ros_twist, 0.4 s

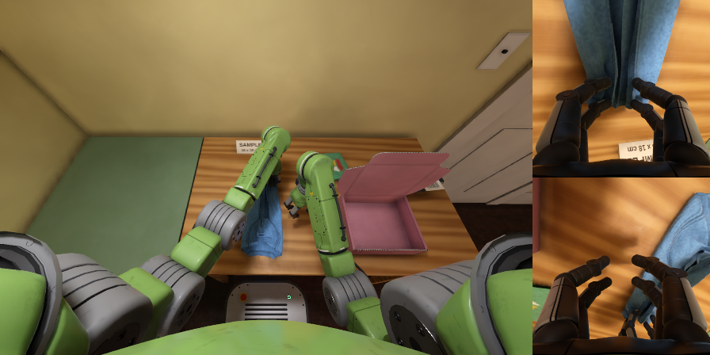R 402 -124 80, 0 1 -100, -42 91 0, 29, tips 18 -23 146, 18 23 146, -18 23 146, -18 -23 146. L 544 4 39, 1 14 -99, 0 99 14, 28, tips 19 22 147, 18 -22 147, -18 -22 147, -18 22 147. Base. Head 0 57. Camera 103 -1 753, 54 0 -84, 0 -100 0

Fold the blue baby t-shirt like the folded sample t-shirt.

right_twist: {linear: {x: 0.000, y: 0.000, z: 0.000}, angular: {x: 0.00, y: 0.00, z: 0.00}}
right_gripper: {position: 0.029}
right_thumb: {thumb_x: 0.000, thumb_y: 0.000, thumb_z: 0.000}
right_index: {index_x: 0.000, index_y: 0.000, index_z: 0.000}
right_middle: {middle_x: 0.000, middle_y: 0.000, middle_z: 0.000}
right_ring: {ring_x: 0.000, ring_y: 0.000, ring_z: 0.000}
left_twist: {linear: {x: 0.001, y: 0.013, z: 0.046}, angular: {x: -0.16, y: -0.01, z: 0.00}}
left_gripper: {position: 0.028}
left_thumb: {thumb_x: 0.000, thumb_y: 0.000, thumb_z: 0.000}
left_index: {index_x: 0.000, index_y: 0.000, index_z: 0.000}
left_middle: {middle_x: 0.000, middle_y: 0.000, middle_z: 0.000}
left_ring: {ring_x: 0.000, ring_y: 0.000, ring_z: 0.000}
cmd_vel: {linear: {x: 0.000, y: 0.000}, angular: {z: 0.000}}
head: {pan: 0.00, tilt: 0.00}
